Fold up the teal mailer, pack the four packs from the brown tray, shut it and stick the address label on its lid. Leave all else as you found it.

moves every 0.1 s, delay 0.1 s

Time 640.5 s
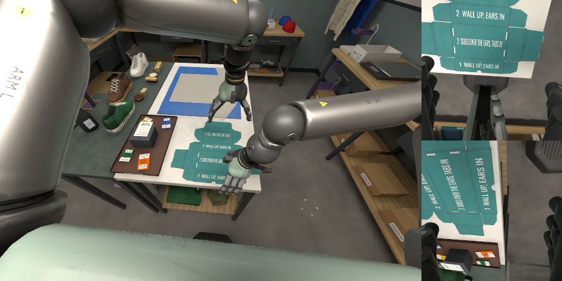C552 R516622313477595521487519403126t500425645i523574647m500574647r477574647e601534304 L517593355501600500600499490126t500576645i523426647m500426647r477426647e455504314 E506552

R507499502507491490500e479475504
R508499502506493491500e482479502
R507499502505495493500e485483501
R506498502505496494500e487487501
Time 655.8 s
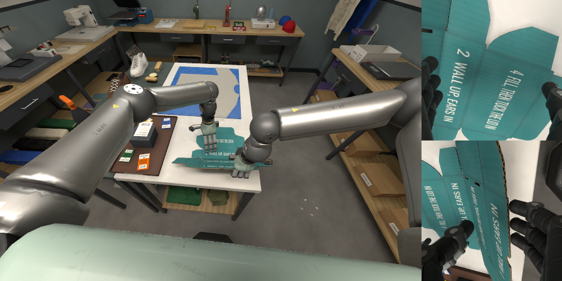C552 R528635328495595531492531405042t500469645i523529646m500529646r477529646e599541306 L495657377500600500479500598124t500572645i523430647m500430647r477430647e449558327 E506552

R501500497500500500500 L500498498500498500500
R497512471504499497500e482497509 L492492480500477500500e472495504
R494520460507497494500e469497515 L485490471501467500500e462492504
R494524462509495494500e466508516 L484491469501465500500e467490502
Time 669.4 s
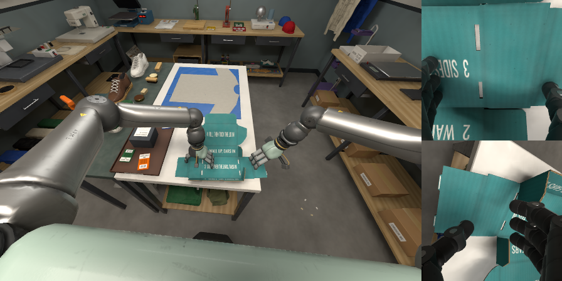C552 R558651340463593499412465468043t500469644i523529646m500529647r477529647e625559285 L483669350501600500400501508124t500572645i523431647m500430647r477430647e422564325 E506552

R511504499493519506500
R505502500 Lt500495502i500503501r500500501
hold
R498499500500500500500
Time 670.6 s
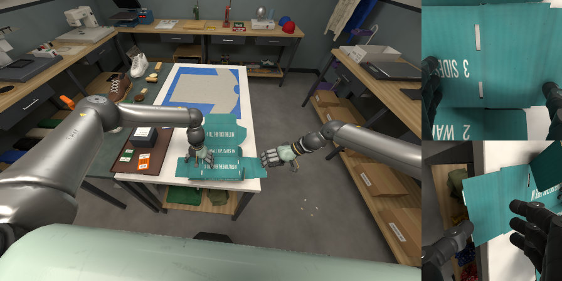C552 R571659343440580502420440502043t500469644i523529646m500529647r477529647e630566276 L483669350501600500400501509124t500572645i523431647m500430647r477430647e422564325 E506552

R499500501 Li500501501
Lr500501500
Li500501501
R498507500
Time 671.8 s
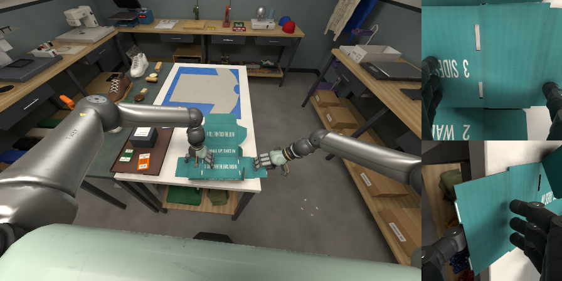C552 R564669344438579501421438502043t500469644i523529646m500529647r477529647e626572280 L483669350501600500400501509124t500572645i523431647m500430646r477430646e422564325 E506552

R491473500499500498500t500500501
R486469500500500496500 Lm500501500
R482467501500500493500
R477468501500500491500
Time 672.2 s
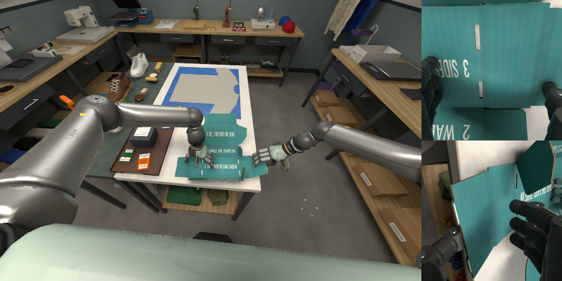C552 R560658344441581502419441502044t500468645i523529646m500529647r477529647e628567279 L483669350501600500400501509124t500572646i523431647m500430647r477430646e422564325 E506552

R473471501499500491500 Lt500495501i500499500
R469474501499500492500t500502500
R466479501499499493500t500503499e483489523 Lr500501501
R465485501500499494500e481489524 Lt500496501i500499499
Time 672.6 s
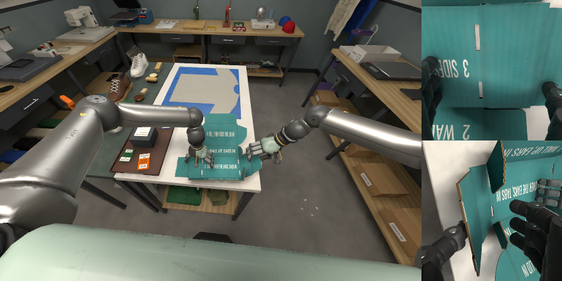C552 R550645344452587501413451502044t500467646i523529646m500529647r477529647e625562285 L483669350501600500400501509124t500572645i523430647m500430647r477430646e422564325 E506552

R463489502500500494500e478494524
R465494501e478500522
R469498501500500498500 Lr500502500
R475502500
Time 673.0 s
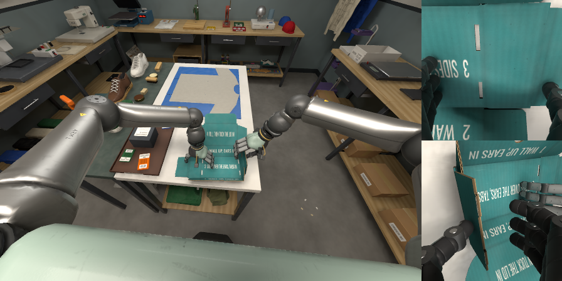C552 R535640345458591501409458502043t500469645i523529646m500529647r477529647e616559294 L484669350501600501400501509124t500572645i523430646m500430647r477430647e422564325 E506552

R480503500t500502499
R490499500500500499500
R501493500500500497500 Lt500495502
R508488500500500495500t500502500
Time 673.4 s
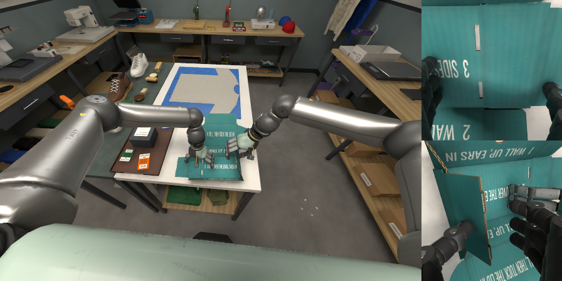C552 R527641345460592501408460502043t500469645i523529646m500529647r477529647e611560298 L484669349501600501400501509125t500572645i523430646m500430646r477430646e422564325 E506552

R512486500500500493500
R512485500500500493500 Li500500501
R511486500499500493500 Lr500502501
R510488500499500494500e496485504
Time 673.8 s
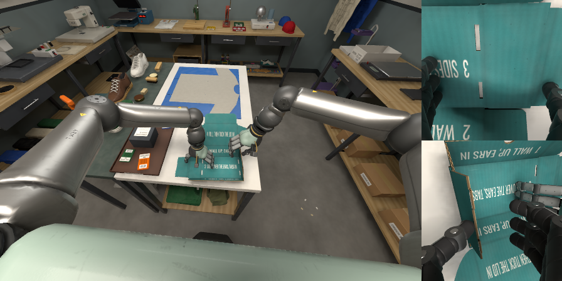C552 R532635345468595501405468502042t500470645i523529646m500529647r477529647e611555299 L484669350501600501400501509125t500572645i523430646m500430646r477430646e422564325 E506552

R508490500500500495500t500500501e497484504
R505494500500500496500t500499500e496488503
R502498500 Lm500502500
Rt500499500
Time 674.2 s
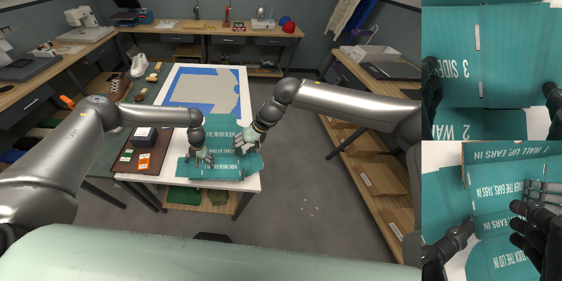C552 R535631345476597501403476502041t500470645i523529646m500529647r477529647e610549301 L484669350501600500400501509124t500572645i523430647m500430647r477430646e422564325 E506552

Rt500499500
Lm500501501
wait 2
R499500501
Lr500501501
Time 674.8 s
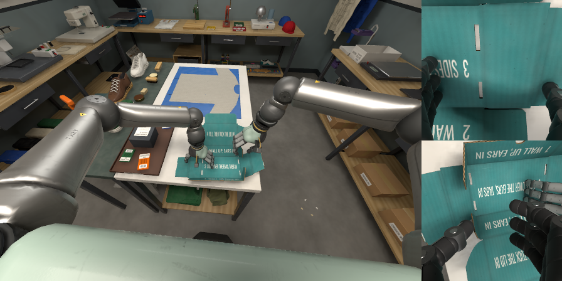C552 R536631345476597501403476503042t500469645i523529646m500529647r477529647e610549301 L484668350501600500400501509124t500572645i523430647m500430647r477430647e422564325 E506552

R499501501
hold
hold
R489502500500499495500e483493512
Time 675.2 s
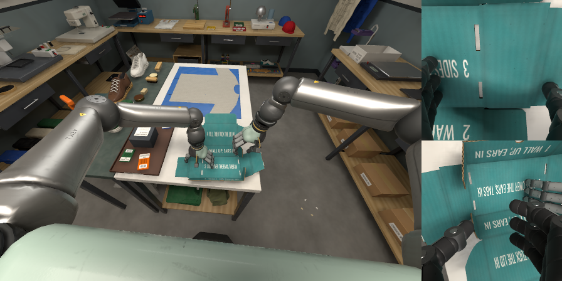C552 R535631345476597501403476503042t500469645i523529646m500529647r477529647e609549301 L484668350501600500400501509124t500572645i523430647m500430647r477430647e422564325 E506552

R477506499500499490500e463483523 Li500500499
R468511499500499486500e446479529
R467517499499500485500e436480528
R477530499499500488500e448493520
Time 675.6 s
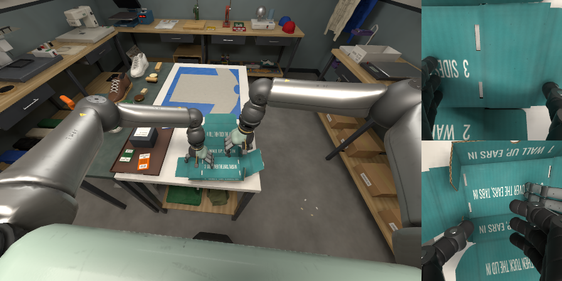C552 R527634345488599500401488501042t500469645i523529646m500529647r477529647e596543309 L483669350501600501400501509124t500572645i523430646m500430647r477430647e422564325 E506552

R490540500500500494500e468512511 Lm500501500
R497545500 Li500500501m500501500
R500543500 Lm500501500r500502500
R501537499
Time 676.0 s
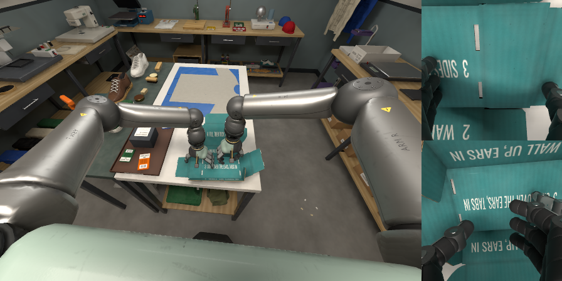C552 R521652345500600499400500502042t500469645i523529646m500529647r477529647e580546315 L484669350501600501400501509124t500572645i523430646m500430646r477430647e423564325 E506552

R500531499
R499523499
R500517500
R500509500
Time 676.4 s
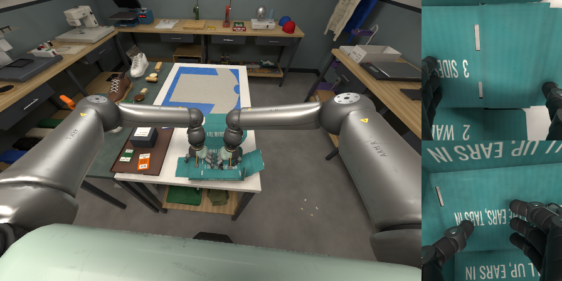C552 R521665344499600499400499502042t500469645i523529646m500529647r477529647e577555315 L484669349501600500400501509124t500572645i523430646m500430646r477430646e423564325 E506552

Lr500502501
Li500501501m500500501
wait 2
Lm500501501
R501500500
Li500501500r500502500
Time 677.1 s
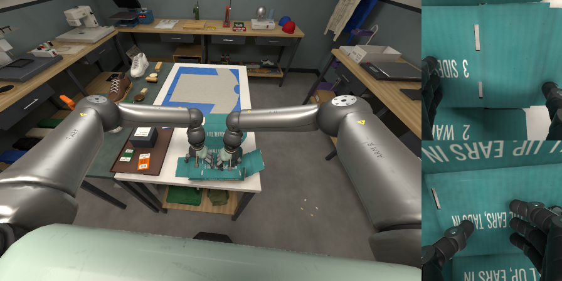C552 R521666344499600500400499502042t500469645i523529646m500529647r477529647e577557315 L484669350501600500400501509124t500572645i523430647m500430647r477430647e423564325 E506552

R501500500 Lt500496502
Lm500501500
Li500501500
Li500501500
R500501500 Lt500496501
R500503500
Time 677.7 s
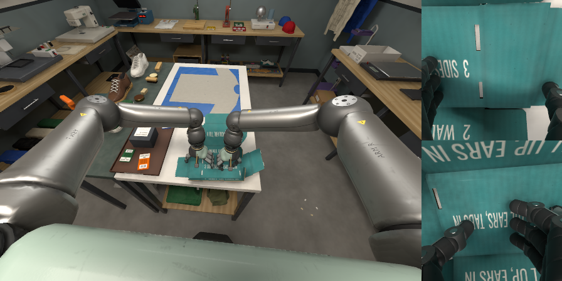C552 R521666345499600500400499502042t500469645i523529646m500529647r477529647e577557315 L484669349501600501400501509124t500572645i523430646m500430647r477431646e423564325 E506552

R500505500 Lr500500501
R500506500 Lm500500501
R500506499 Lm500500501
R500500500 L500500500500500500500m500501500
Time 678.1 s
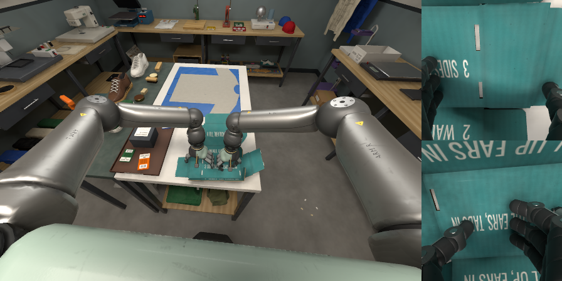C552 R521668345499600500400499502042t500469645i523529646m500529647r477529646e577558315 L484669350501600501400501509124t500572645i523430646m500430647r477431647e423564325 E506552

Rr500501500 Lm500500499
R501500500
Lt500498501r500499500
hold
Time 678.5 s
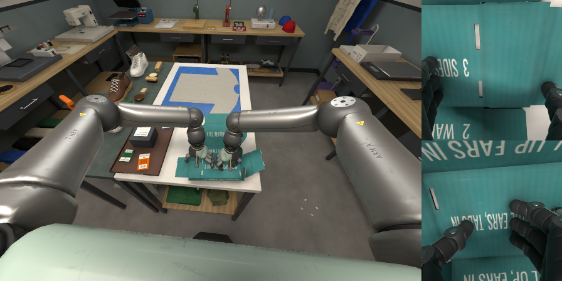C552 R521667344499600499400499502043t500469645i523529646m500529647r477529646e577557314 L484668349501600501400501508123t500571645i523430646m500430646r477431647e422564324 E506552

hold
R500505497501500499500 L500494499t500497500i500503500m500504500r500502499
R500509497 L500487499t500495499i500507500m500508500r500505499
R500509497 L500482500t500492499i500509500m500510500r500508499
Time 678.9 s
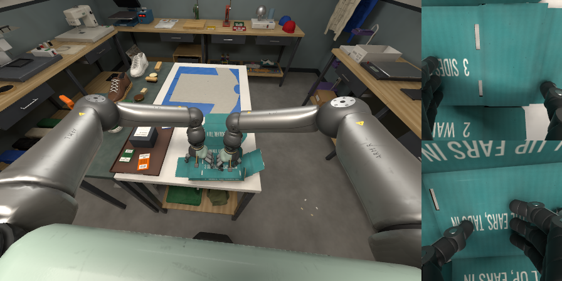C552 R521667344500600500400500502043t500469645i523529646m500529646r477529646e577558314 L484668349501600501400501508121t500570646i523431647m500431646r477431647e422564324 E506552

R501509497 L499481500500501499500t500491499i500510500m500511500r500509500
Rt500501501i500501501m500501501r500501501 L499479501500503499500t500492500i500510500m500511500r500510500
Rm500502501 L497478501500505499500t500493500i500511500m500511500r500511500
L493483502501509496500t500494500i500512500m500511500r500512500
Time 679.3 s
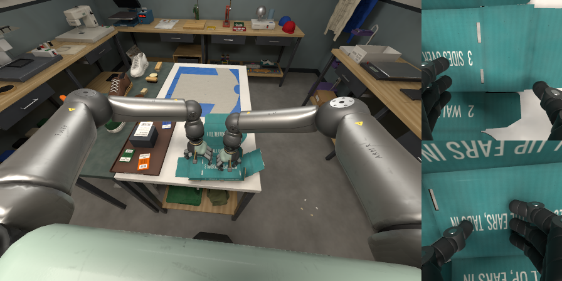C552 R521668345500600501400500502043t500468645i523529646m500529646r477529646e577558315 L483658350502600501401502512096t500559645i523444647m500446646r477443647e420559325 E506552

L489489503502514494500t500494499i500512500m500511500r500512500
Ri500501501 L485494504502517492500t500493499i500512500m500512500r500512500
L485496504502518492500t500492500i500512500m500512501r500511500
Ri500502501 L485498505502519492500t500491500i500512500m500512500r500511500e474497489
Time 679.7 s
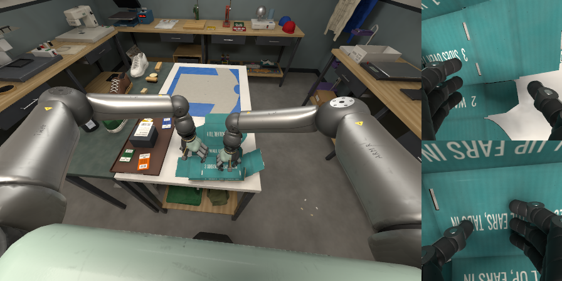C552 R521667345500600501400500502043t500468645i523529646m500529646r477529646e577558315 L478654351512599503406511532075t500552645i523459647m500459646r477457646e409556322 E506552

Rt500501500 L486500505502520491500t500490500i500511500m500510500r500512500e475498488
L486501505503519491500t500490500i500505500m500505500r500505500e478499489
Rm500503501r500502501 L485502504503519492500t500490500i500504500m500503500r500505500
Rt500502500 L486501504502518492500t500490500m500502500r500503500
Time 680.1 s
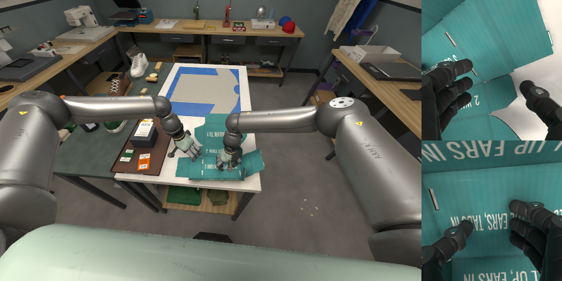C552 R521668345500600501400500502043t500468645i523529646m500529646r477529646e577558315 L472654353525597501421519559055t500542645i523469647m500469647r477468647e398556317 E506552

L487500505502517492500t500497500i500501500m500501500r500501500
Ri500503501 L488500505502516493500t500489498i500507499m500507499r500507499
L489501504502515493500t500499500i500501500m500501500r500501500
L491501503502513494500t500496500r500501500
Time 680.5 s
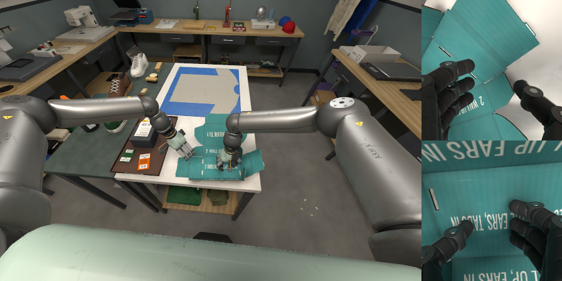C552 R522668345500600501400500502043t500468645i523529646m500529646r477529646e577558315 L467655355535593497441525577043t500534644i523473646m500473646r477472646e392556313 E506552

L492501502502511495500t500495500i500501500m500501500r500502500
Ri500503502m500504501 L493500502501510496500t500497500i500498500m500498500r500499500
L494500502501508497500
Ri500504502r500503501 L497499501501505498500
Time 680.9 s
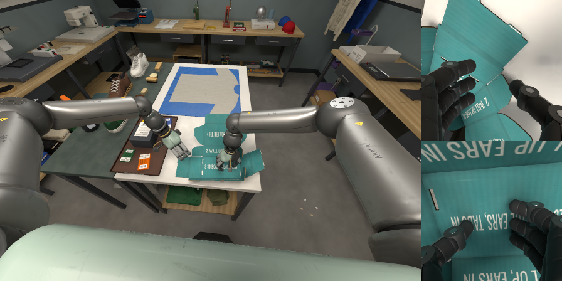C552 R522668345500600501400500502043t500468645i523529646m500529646r477529646e577558315 L463655356541591493457527586040t500530645i523472647m500472646r477472646e389556311 E506552

hold
L501500500
hold
L502501501
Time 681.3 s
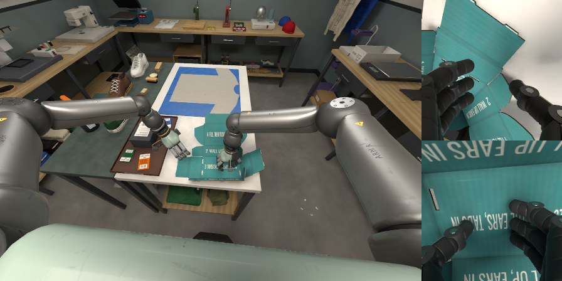C552 R522668345500600501400500502043t500469645i523529647m500529646r477529647e577558315 L462655357542590492459527587042t500530645i523471647m500471646r477471646e389556311 E506552

Rt500502500 L505507507499503497500
L510515513498506494500
Rm500504501 L516524518498506494500
L522525519499505495500
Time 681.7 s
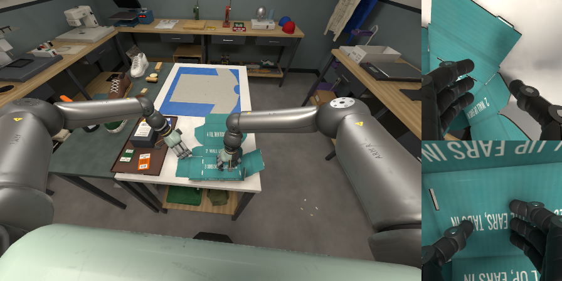C552 R522668345500600501400500502043t500469645i523529647m500529646r477529647e577558315 L465659361547588488466530589042t500530645i523471647m500471646r477471646e393558313 E506552

Ri500505501 L528517512500503497500
L530506503
L520498490502499500500
L508495480504497500500
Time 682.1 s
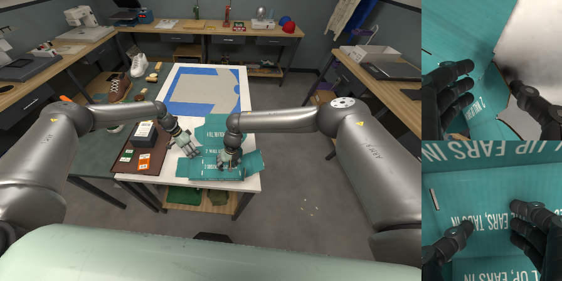C552 R521668344499600501400499502043t500469645i523529647m500530647r477530647e577558314 L475666365549586485471532590042t500530645i523471647m500471646r477471646e405564319 E506552

Rt500502501 L503492478506496500500e474495487
L506488480507496499500
Ri500504502 L510487483508495499500
L515488485508495500500
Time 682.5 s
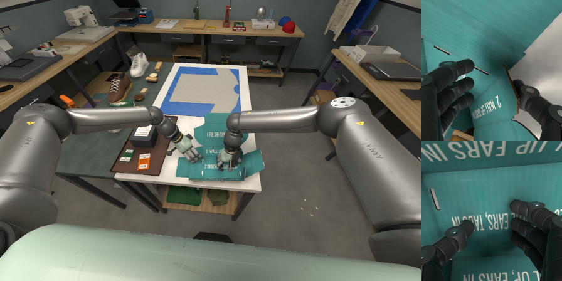C552 R522668345500600501400500502043t500469645i523530646m500530647r477530647e578558315 L479661356550586497465524591043t500531645i523471647m500471646r477471646e396563314 E506552

Rt500501500 L519489488506497500500t500499500
L521491492504498500500
L523495496
Rr500502501 L524498499
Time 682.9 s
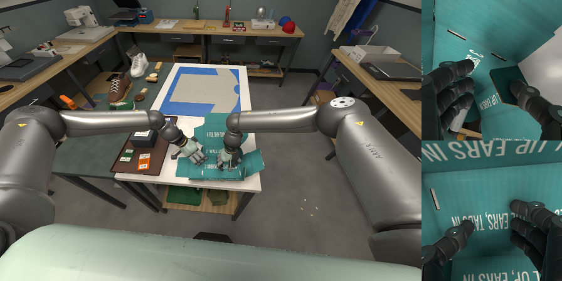C552 R522668345500600501400500502043t500469645i523530647m500530647r477530647e577558315 L487657352550586506461516591043t500532645i523471647m500471646r477471646e393563312 E506552

L524502503t500498500
Rm500503501 L521505505
L518507506
Rm500502501 L514507506
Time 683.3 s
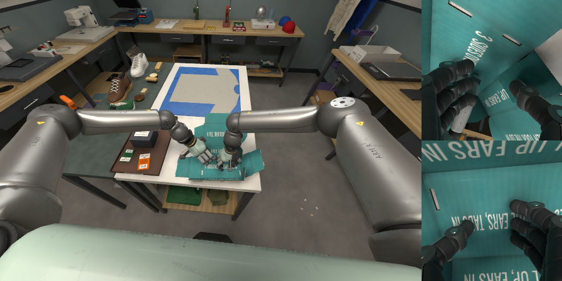C552 R522668345500600501400500502043t500469645i523530647m500530647r477530647e577558315 L495658353550587506461516591042t500531645i523471647m500471646r477471646e400565316 E506552

Rm500502501 L514506507r500499501
Rt500499500i500503501m500501501r500501500 L513505506
Ri500502500 L505498501r500495502e501497501
Ri500501500m500499500r500502499 L495490495r500492503e489492496
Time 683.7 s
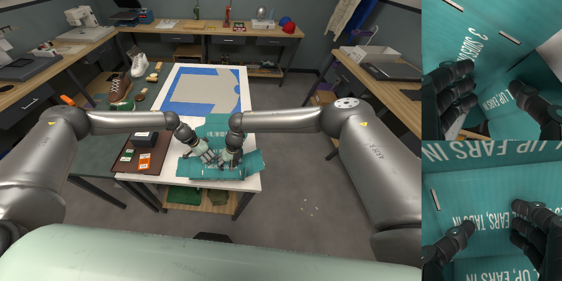C552 R523667345498600501400498503043t500471645i523532648m500532648r477529648e580558314 L498662355550586506461516591041t500530645i523471647m500471646r477477645e404567318 E506552

Rt500498500 L481488492r500491503e480492491
Ri500501500 L469490491t500501500r500491502e474491487
Rt500499501i500501500r500501500 L459493490499500500500r500498500e470490483
Rr500500499 L455495487498502501500r500501499
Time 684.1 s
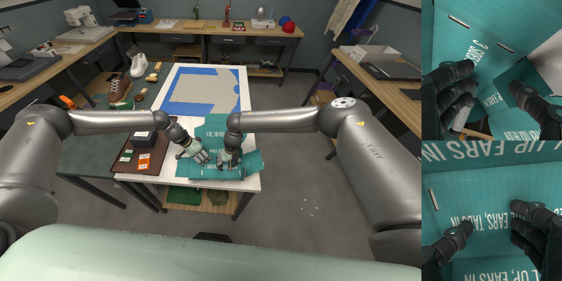C552 R521668345499600501400499502044t500468644i523530646m500530647r477530646e578558314 L488657352550586506461516591041t500530645i523471647m500471646r477468648e396563314 E506552

Rm500500501r500501500 L457498483499505505500r500503499
Rr500500501 L460501479501509510500
Rm500501501r500500501 L465506475505513516500
Rr500499500 L468510472508515521500
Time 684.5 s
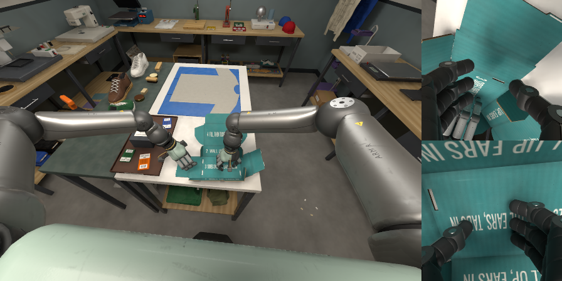C552 R522668345500600501400500502043t500468645i523529646m500529646r477530646e577558315 L470657344541591503469512594042t500530645i523471647m500471646r477471647e385559307 E506552

Rt500502500 L475513468507513519500
Ri500503501 L482513464506511515500e503498503
L495513462503506509500e503504503
Rm500502501 L508511466501502503500e507507505
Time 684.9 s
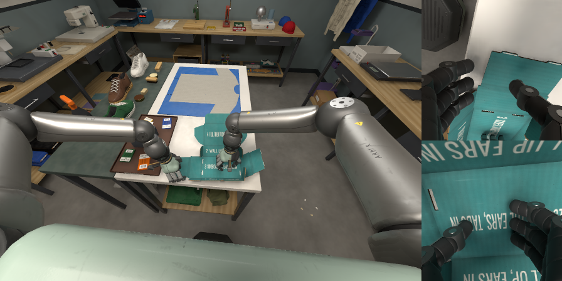C552 R521668345500600501400500502043t500468645i523529646m500529646r477530646e577558315 L460663329519598507485496599042t500530645i523471647m500471646r477471647e384556307 E506552

L520507479e514507511
Rt500502501i500503502 L525502495
Rt500503501r500499501 L518500509
L508500517
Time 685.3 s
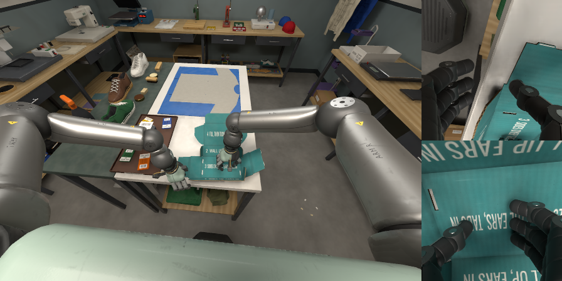C552 R522667345500600501400500502043t500468645i523530646m500529646r477530646e577558315 L467665323518598507486496599042t500530645i523471647m500471646r477471647e389559311 E506552

Rr500499500 L503499521
Rt500502500i500502501 L503498523
L506499522
Ri500502501 L511500521
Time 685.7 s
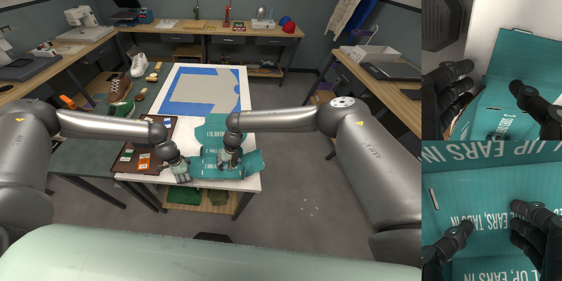C552 R522667345500600501400500502043t500469645i523530647m500530647r477529647e577558315 L469665332518598506486496599042t500530645i523471647m500471646r477470647e393558313 E506552

L516500517
L520499513
L522499507
Rt500503499 L523500503r500502499
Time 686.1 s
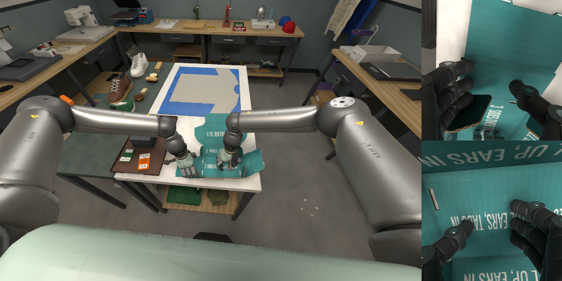C552 R522667345500600500400500502043t500468645i523530647m500530647r477529647e577558315 L474665339518598506486496599042t500530645i523471647m500471646r477470647e399559317 E506552

L523500498r500501500
L523500495e520500509
Ri500502501 L520500493
L516499492
